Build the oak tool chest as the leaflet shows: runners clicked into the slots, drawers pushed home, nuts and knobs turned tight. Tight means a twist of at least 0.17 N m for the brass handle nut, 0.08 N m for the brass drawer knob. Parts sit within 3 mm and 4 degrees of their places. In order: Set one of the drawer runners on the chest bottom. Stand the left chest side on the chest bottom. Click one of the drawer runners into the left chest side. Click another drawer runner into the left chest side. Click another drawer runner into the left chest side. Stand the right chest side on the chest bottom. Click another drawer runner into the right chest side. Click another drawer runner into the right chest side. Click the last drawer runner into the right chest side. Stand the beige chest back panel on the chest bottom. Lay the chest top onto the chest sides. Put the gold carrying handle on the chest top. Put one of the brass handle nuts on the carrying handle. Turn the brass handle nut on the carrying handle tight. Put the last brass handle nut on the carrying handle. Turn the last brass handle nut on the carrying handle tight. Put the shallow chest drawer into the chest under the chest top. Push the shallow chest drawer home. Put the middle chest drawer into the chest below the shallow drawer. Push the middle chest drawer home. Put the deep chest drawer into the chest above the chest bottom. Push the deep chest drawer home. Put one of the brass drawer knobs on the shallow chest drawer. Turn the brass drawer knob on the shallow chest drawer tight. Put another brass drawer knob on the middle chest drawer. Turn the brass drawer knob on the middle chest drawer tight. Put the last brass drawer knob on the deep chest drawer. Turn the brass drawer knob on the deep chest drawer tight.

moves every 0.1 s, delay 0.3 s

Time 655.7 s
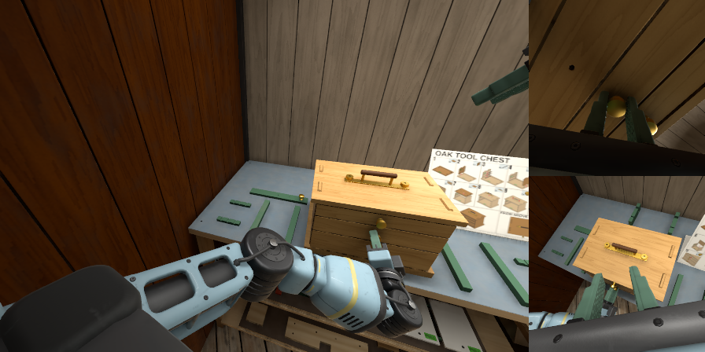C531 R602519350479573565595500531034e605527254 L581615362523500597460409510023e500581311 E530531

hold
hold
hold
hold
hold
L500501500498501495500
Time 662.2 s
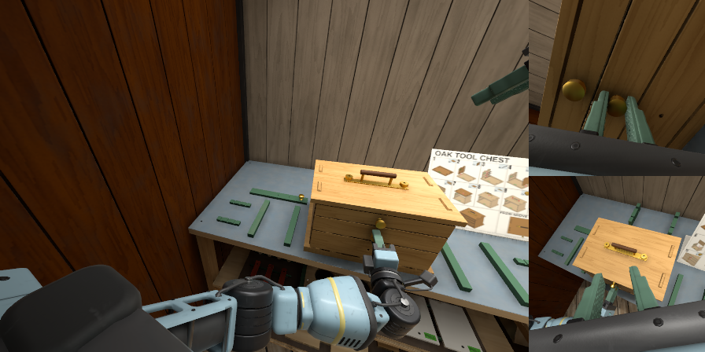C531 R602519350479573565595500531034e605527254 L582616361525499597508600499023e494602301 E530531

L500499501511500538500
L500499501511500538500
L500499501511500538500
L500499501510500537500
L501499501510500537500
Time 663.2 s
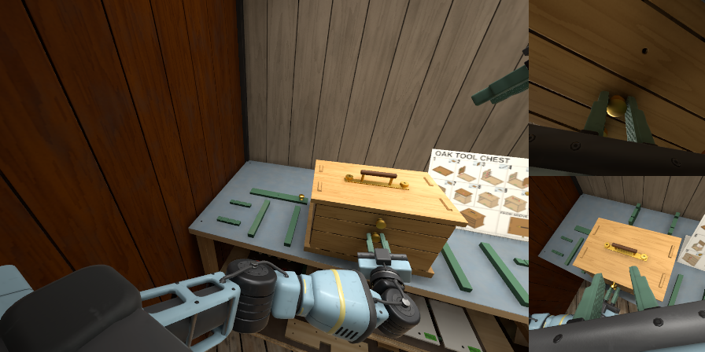C531 R602519350479573565595500531034e605527254 L582616361525500597404517524023e494596306 E530531

L501500500511501538500
L501500500510501538500
L501500500510500538500
L502500500510500538500
L502500500509501535500
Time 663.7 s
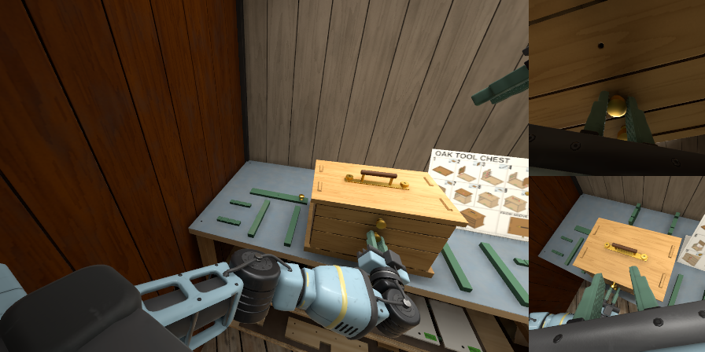C531 R602519350479573565595500531034e605527254 L582616362525500597419446521023e496592308 E530531

L501501500506501522500
hold
L502501500
hold
L500500500500500500500
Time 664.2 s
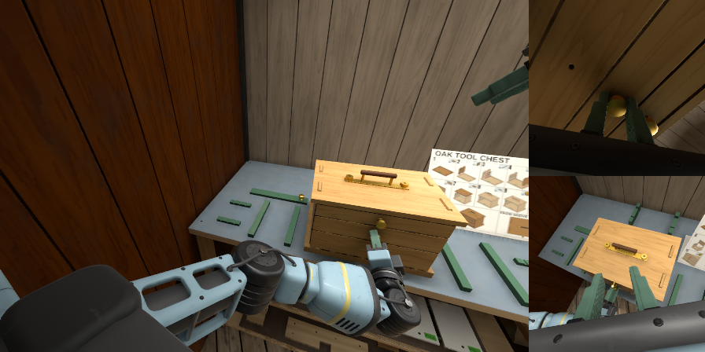C531 R602519350479573565595500531034e605527254 L582616362524500597460409510023e497588309 E530531

hold
hold
hold
L501500500500500500519
hold
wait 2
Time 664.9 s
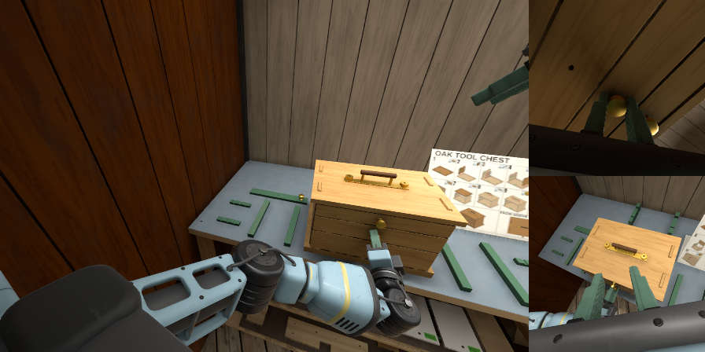C531 R602519350479573565595500531034e605527254 L582616362524500597460409510023e497588309 E530531

L500500500499500498500
L500500500495501480500
L501501500489501459500
L501501500485500448500
L500499500485499445500
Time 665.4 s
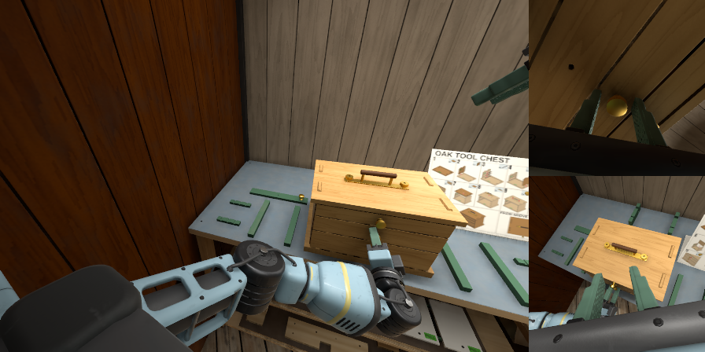C531 R602519350479573565595500531034e605527254 L582616362524500597459409510042e497588309 E530531

L500499500485500444500
L500500500485500444500
L500500500485500444500e498509494
L500500500485499445500
L500499500485500445500
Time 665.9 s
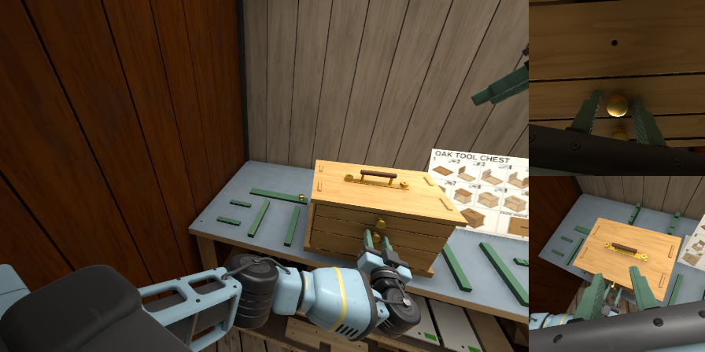C531 R602519350479573565595500531034e605527254 L582616362525500597405481525042e495595306 E530531

L500500499485500445500
L500500500485500444500
L500500500485500444500e500506493
L499500500485500445500
L500500500485500445500
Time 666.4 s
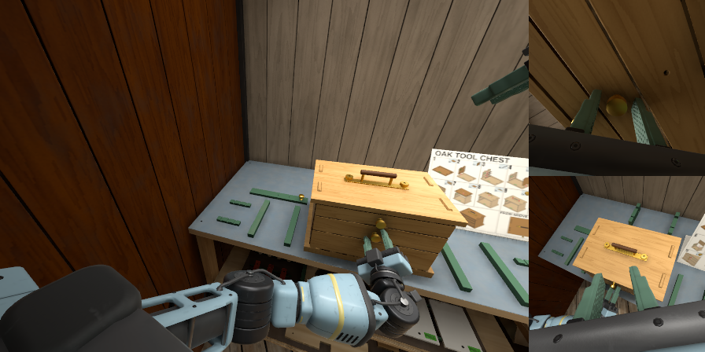C531 R602519350479573565595500531034e605527254 L582616361525499597440578516042e494600302 E530531

L500501500484500445500
L500500500485500444500
L500500500485500444500
L500500500485500445500e501504494
L500499500485500445500
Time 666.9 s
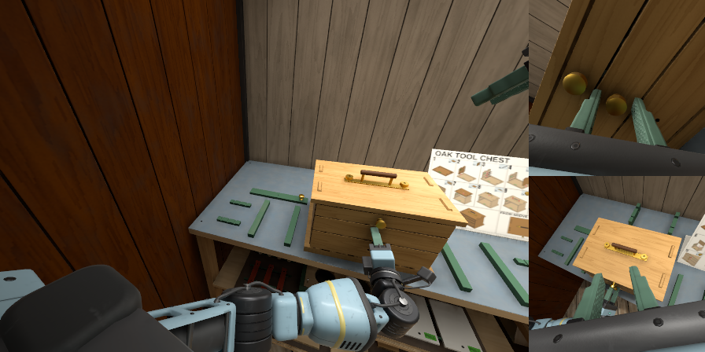C531 R602519350479573565595500531034e605527254 L582616361524500597538592490042e494604298 E530531

L500500500485500444500
L500501499485500444500
L500500500485500445500
L500500500485500445500e500503495
L500500500486500446500
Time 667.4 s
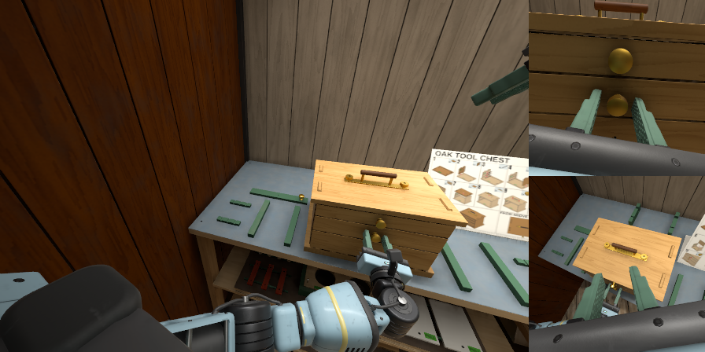C531 R602519350479573565595500531034e605527254 L583616361524500597597507476042e494607293 E530531

L500500500490500463500
hold
hold
L500501500500500500500
hold
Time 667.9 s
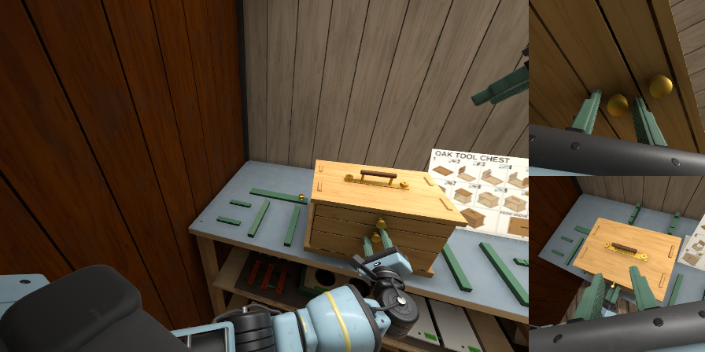C531 R602519350479573565595500531034e605527254 L583617361524500597561422485042e495609290 E530531

hold
hold
L499499500
L497498500501500501460
L497498500501500501460
L499499500500500500460
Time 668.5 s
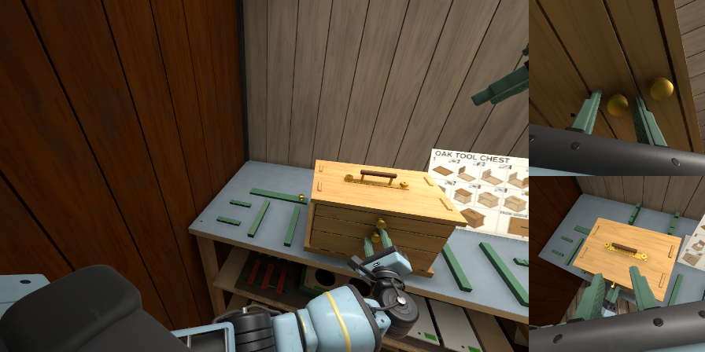C531 R602519350479573565595500531034e605527254 L583617361524500597559421485042e495609290 E530531

hold
hold
L500500500500500500464
hold
hold
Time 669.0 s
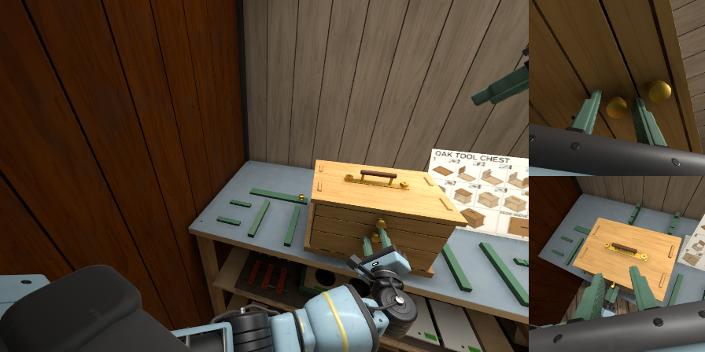C531 R602519350479573565595500531034e605527254 L582616361524500597559421485036e494609290 E530531

L500500501
L500500502
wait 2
L500500502501500501500
L500501502504500513500
L500501502508500528500
L500501502510500536500
L500501502510500538500
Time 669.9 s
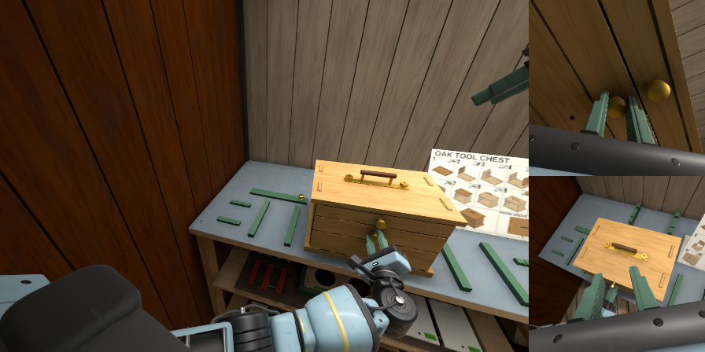C531 R602519350479573565595500531034e605527254 L582616361525500597562423484023e494609290 E530531

L500501502510500539500
L499502502510500539500
L499502502510500539500
L499502502510499539500
L498501502510499539500
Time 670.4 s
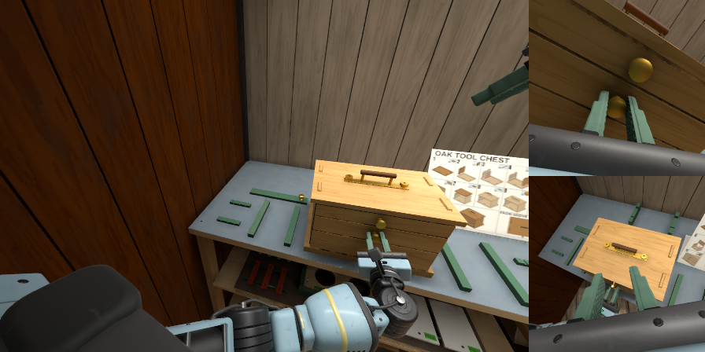C531 R602519350479573565595500531034e605527254 L582616361525499597595481475023e494608292 E530531

L498501502511500539500
L498501502511500539500
L499501503511499538500
L499501502511499538500
L499501502510500539500
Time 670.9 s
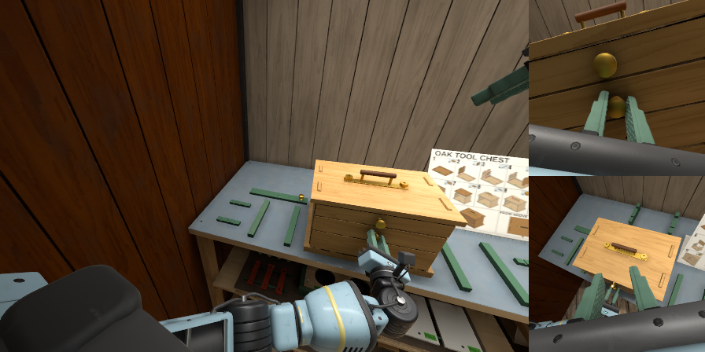C531 R602519350479573565595500531034e605527254 L582616361526499597582553479023e493607294 E530531

L499500502510500539500
L499500503511499538500
L499500502511499538500
L499499502511500539500
L499499502511500538500
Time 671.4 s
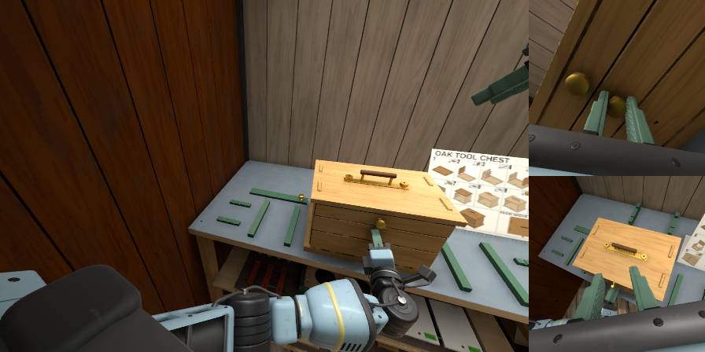C531 R602519350479573565595500531034e605527254 L583616361526500597526596493023e493605297 E530531

L499499502511500538500
L499498502511500539500
L500498502511500539500
L500498502511500538500
L500498501511500538500
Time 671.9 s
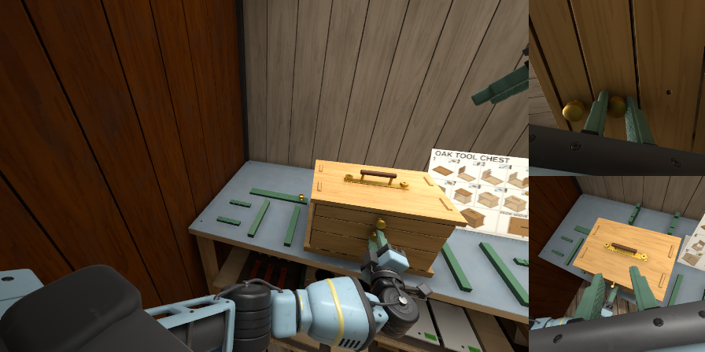C531 R602519350479573565595500531034e605527254 L582616361525501597456589511023e493603299 E530531

L500498501512500538500
L501498501512500538500
L501497501511500538500
L501497501511501538500
L501498501511501538500
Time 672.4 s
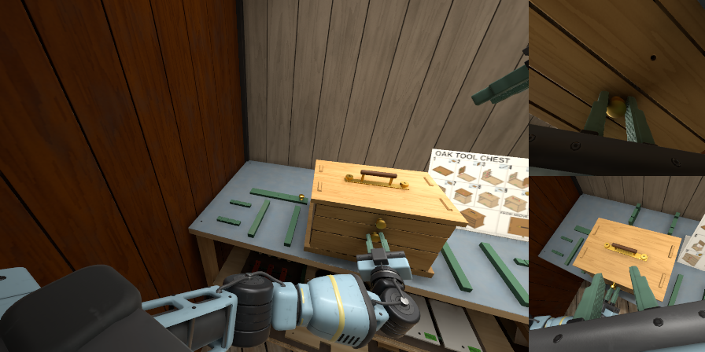C531 R602519350479573565595500531034e605526254 L582616361524501597409535522023e494600302 E530531

L502498501511500538500
L502498501511500539500
L502498501511500539500
L501498500511500538500
L501498500511501538500
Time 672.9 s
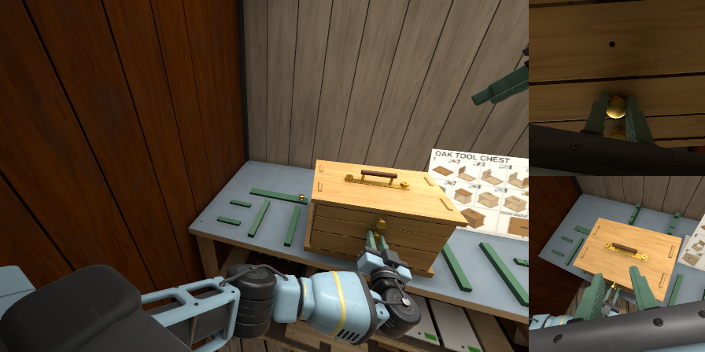C531 R602519350479573565595500531034e605527254 L582616362524500597410463522023e495597304 E530531

L502499500510501538500
L502499501507500527500
L502499500503500512500
L502499500501501503500
hold
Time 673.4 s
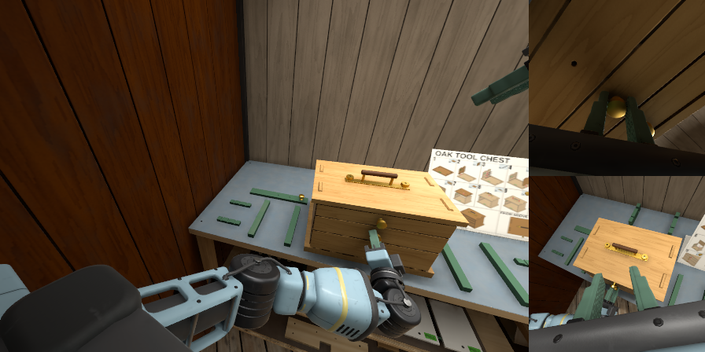C531 R602519350479573565595500531034e605527254 L582616362523500597455411510023e496593307 E530531

L500500500500500500519
hold
hold
hold
L500500500500500499500
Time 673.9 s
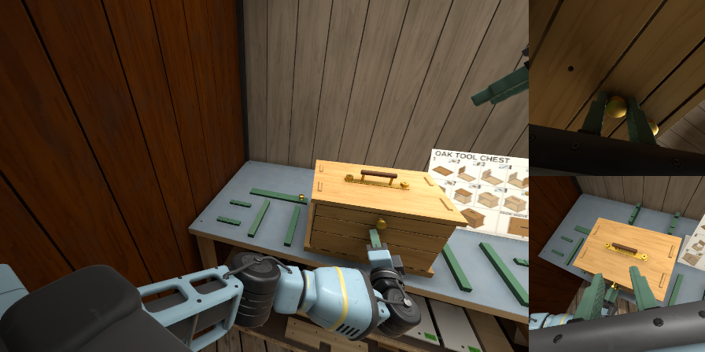C531 R602519350479573565595500531034e605527254 L582616362523500597460409509034e496593307 E530531

L501499500496501483500
L502499500490502461500
L501499500486502448500
L501499500485501445500
L500499500485500445500
L500500500485500445500
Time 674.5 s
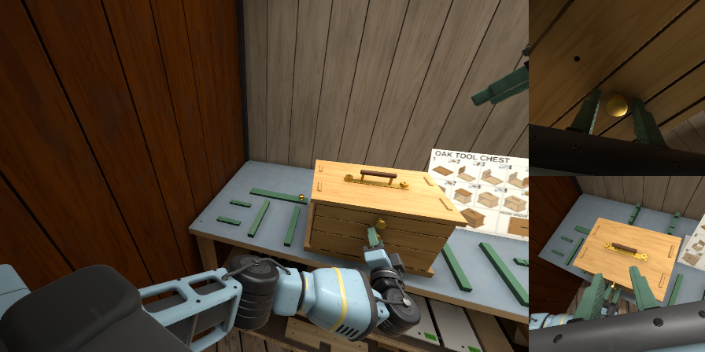C531 R602519350479573565595500531034e605527254 L582616362525499597437424515042e495595306 E530531

L500500500485500444500
L500500500484500444500e500506493
L499500500484500444500
L499499500485499445500
L500501500485499445500
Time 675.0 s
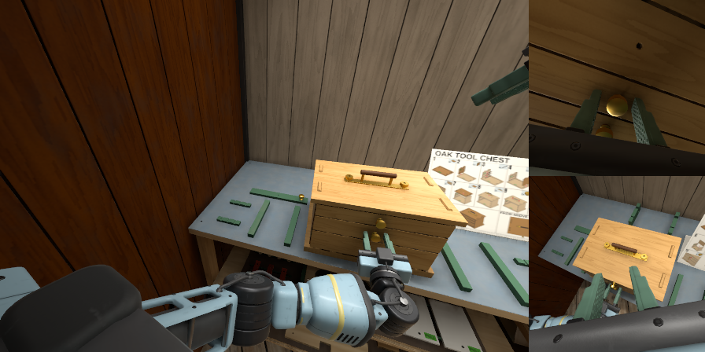C531 R602519350479573565595500531034e605527254 L582616362525499597406522525042e494601302 E530531

L500499500485500445500
L500500500485500445500
L499500500485500445500e500505495
L500500500485500444500
L500499501485500444500
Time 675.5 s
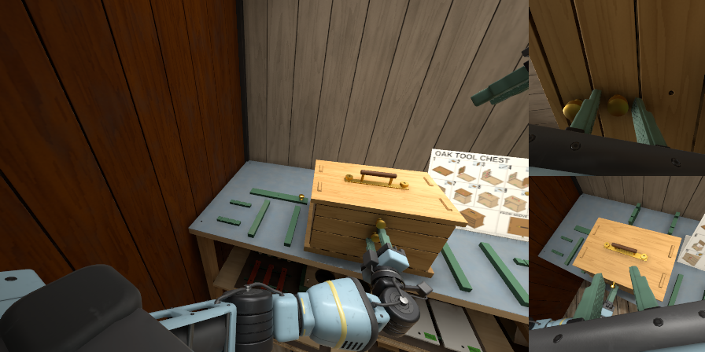C531 R602519350479573565595500531034e605527254 L582616362524500597475596507042e494604297 E530531

L500500500485500444500
L500500499485500445500
L500500499485500445500
L500500500485500444500
L500500500485500445500e501502496
